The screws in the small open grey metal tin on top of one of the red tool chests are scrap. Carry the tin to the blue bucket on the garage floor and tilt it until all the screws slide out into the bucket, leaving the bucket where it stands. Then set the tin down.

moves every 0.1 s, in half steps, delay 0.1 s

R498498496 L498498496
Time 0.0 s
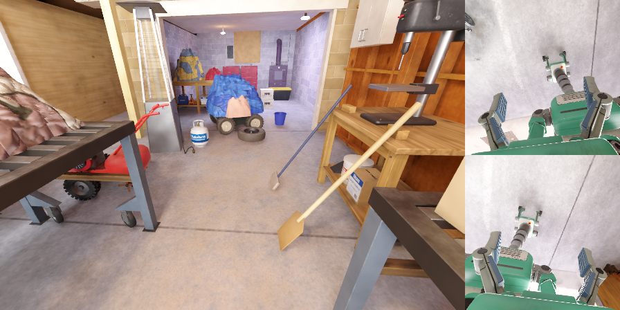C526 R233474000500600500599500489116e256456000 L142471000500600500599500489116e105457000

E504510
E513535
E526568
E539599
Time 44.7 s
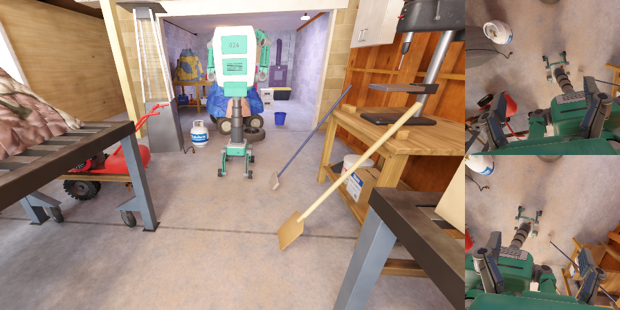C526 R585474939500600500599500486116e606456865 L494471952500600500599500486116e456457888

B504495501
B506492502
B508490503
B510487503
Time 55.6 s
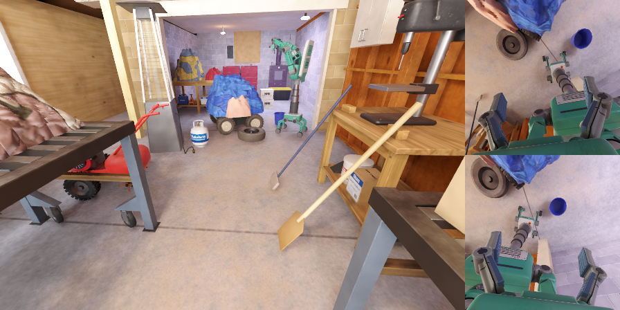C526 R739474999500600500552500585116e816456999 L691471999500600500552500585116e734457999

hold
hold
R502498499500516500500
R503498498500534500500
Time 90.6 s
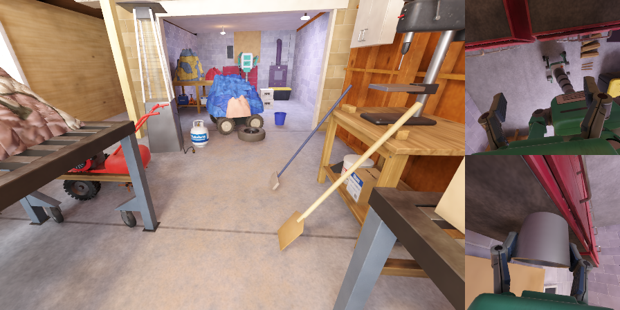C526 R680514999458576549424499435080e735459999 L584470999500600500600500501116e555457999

hold
hold
B500502502
B500505505
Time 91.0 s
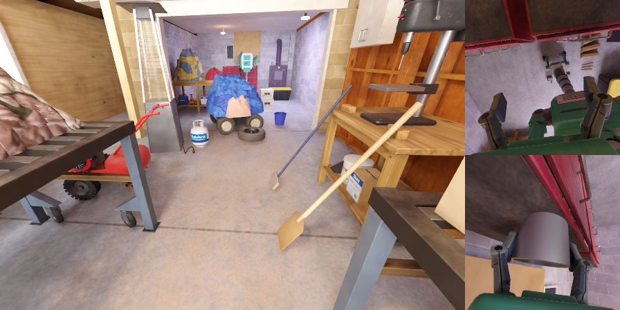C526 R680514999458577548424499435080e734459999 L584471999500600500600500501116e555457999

B500508509
B500512513
B499516518
B499520521
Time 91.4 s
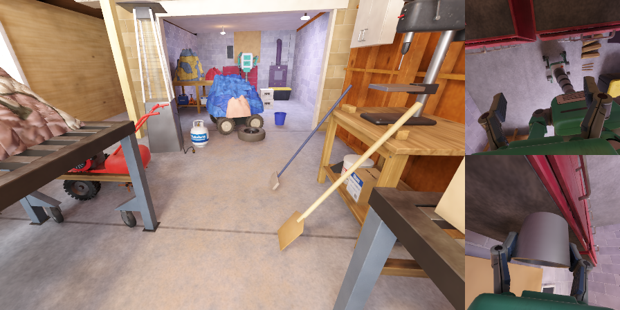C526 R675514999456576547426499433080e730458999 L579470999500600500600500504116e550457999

B499523525
B499526529
B498528532
B498531536
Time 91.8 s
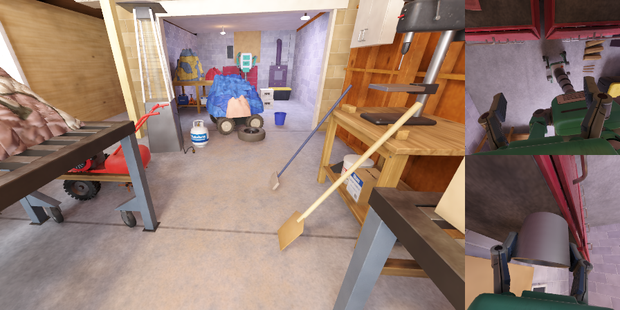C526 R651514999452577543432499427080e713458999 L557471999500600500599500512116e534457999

B497535540
B497539543
B497542546
B497545550
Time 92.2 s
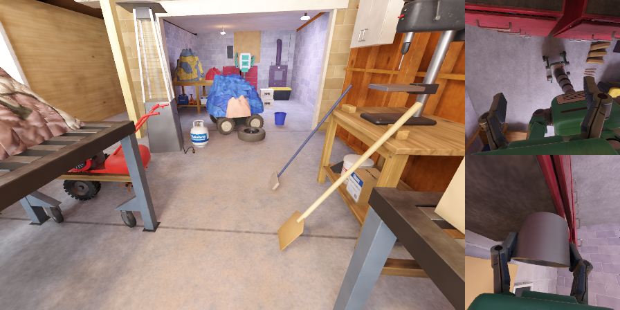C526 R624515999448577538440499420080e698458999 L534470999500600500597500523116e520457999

B496547553
B496549555
B496553559
B495555561
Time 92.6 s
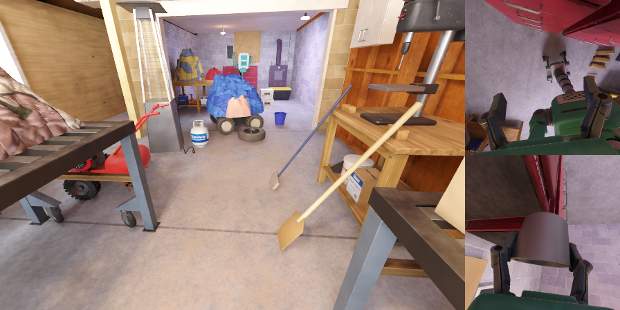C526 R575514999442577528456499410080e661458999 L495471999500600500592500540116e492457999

B495557564
B494560567
B494562569
B494563571
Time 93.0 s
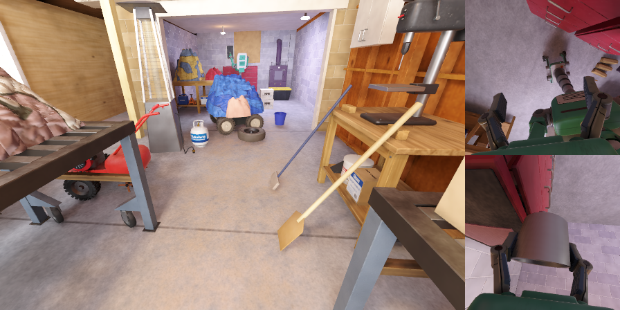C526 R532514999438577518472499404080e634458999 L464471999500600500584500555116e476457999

B494565574
B493568576
B493569577
B493570578
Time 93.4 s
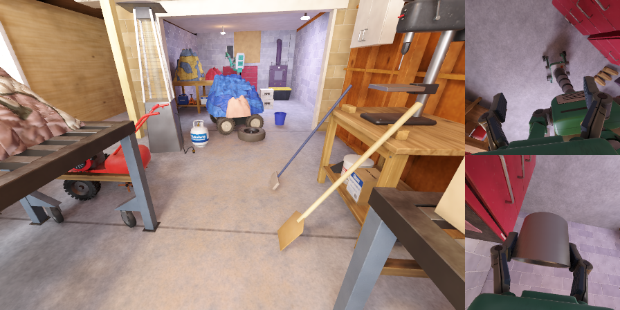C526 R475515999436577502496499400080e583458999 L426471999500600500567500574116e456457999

B492572580
B492573582
B492573583
B492574584
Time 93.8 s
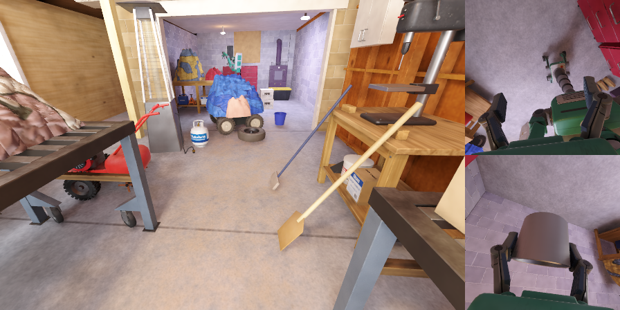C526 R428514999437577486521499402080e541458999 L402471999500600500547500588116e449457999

B492575583
B492576584
B492576586
B491575585
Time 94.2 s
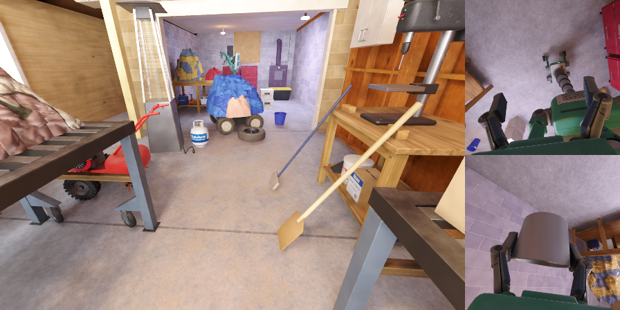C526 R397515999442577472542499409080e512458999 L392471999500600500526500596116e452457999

B491576586
B492577586
B492576585
B492575583
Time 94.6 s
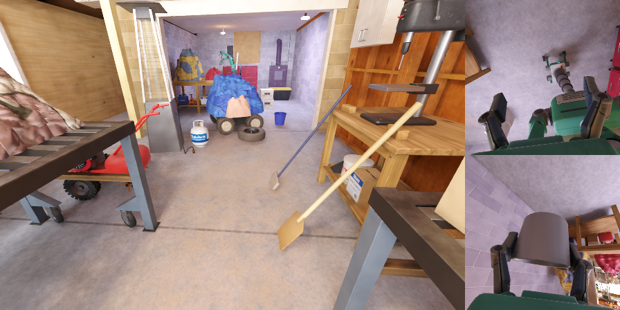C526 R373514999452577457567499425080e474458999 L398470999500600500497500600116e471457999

B492574583
B492574583
B492572582
B492572581
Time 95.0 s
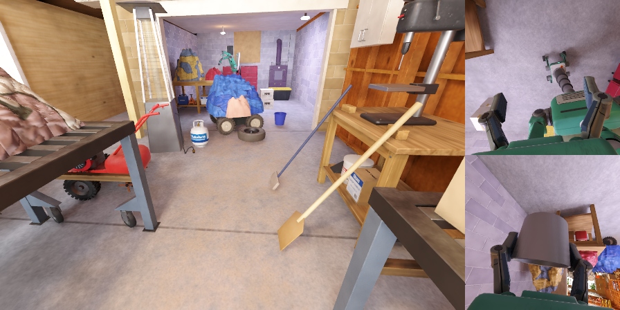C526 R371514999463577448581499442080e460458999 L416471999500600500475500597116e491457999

B492570579
B493569577
B493568576
B493566574
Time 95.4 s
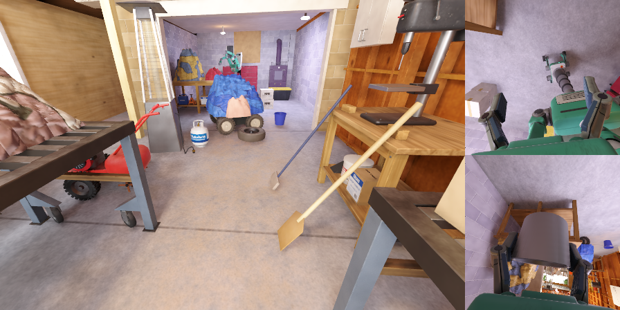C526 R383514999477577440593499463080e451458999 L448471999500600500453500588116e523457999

B494564572
B494562569
B494560568
B495557565
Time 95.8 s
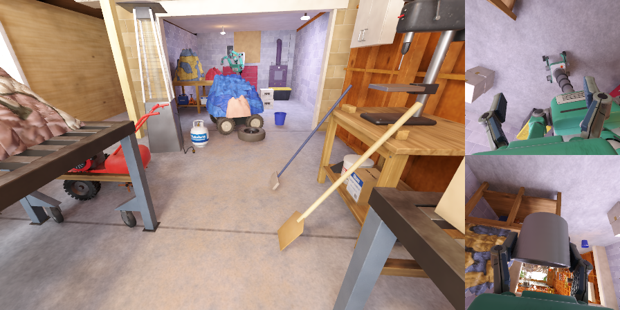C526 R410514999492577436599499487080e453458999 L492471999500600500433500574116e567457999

B496555562
B495553559
B495550556
B496548554
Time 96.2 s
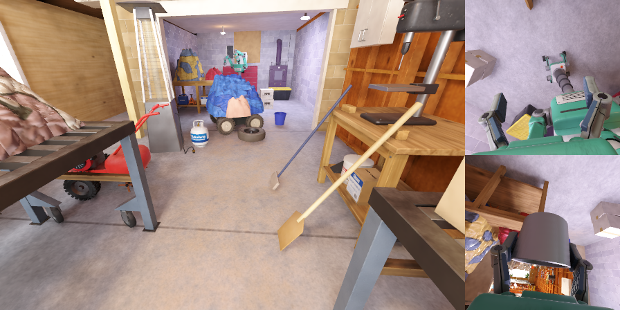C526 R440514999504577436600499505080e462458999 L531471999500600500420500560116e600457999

B497545550
B497542547
B497539544
B498536540
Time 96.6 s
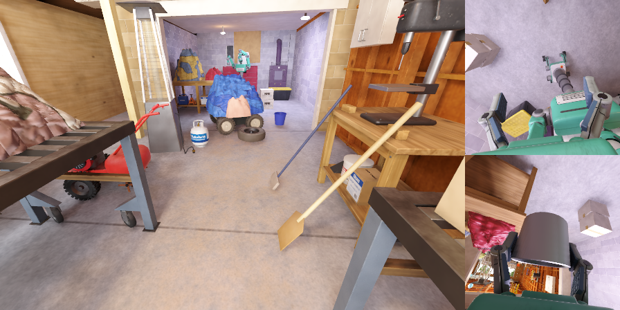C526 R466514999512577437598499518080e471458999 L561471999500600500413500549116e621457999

B498533536
B498530533
B498526530
B499522526
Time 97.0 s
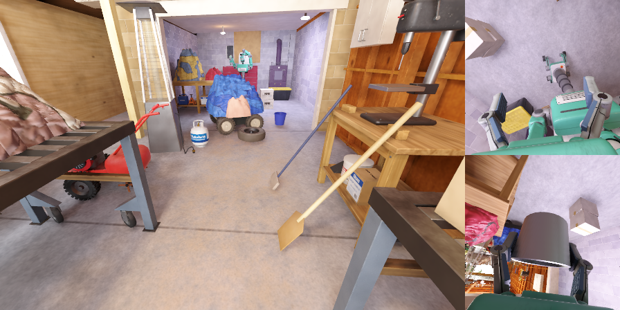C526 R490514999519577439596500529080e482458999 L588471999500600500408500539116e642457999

B499519522
B499516518
B499513514
B500509510
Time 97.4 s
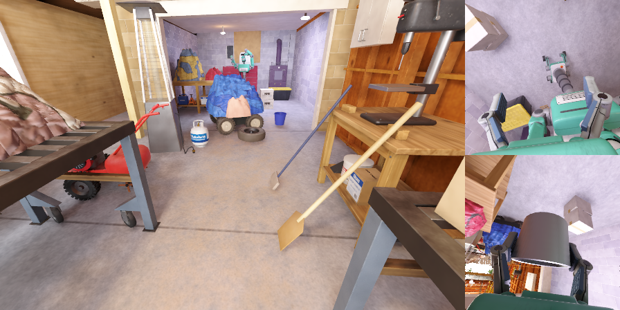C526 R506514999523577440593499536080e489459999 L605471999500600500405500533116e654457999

B500506506
hold
hold
hold
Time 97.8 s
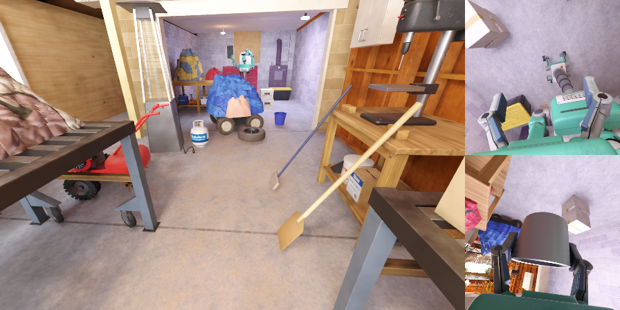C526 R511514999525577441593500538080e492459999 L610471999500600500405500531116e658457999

hold
B503500501
B507500502
B510499503
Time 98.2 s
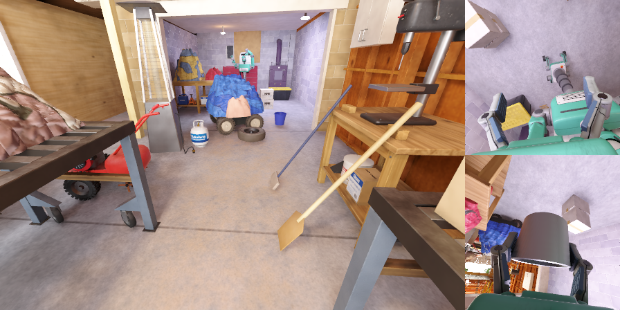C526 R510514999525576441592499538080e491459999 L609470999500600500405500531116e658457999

B513498503
B517498504
B520498505
B523497506
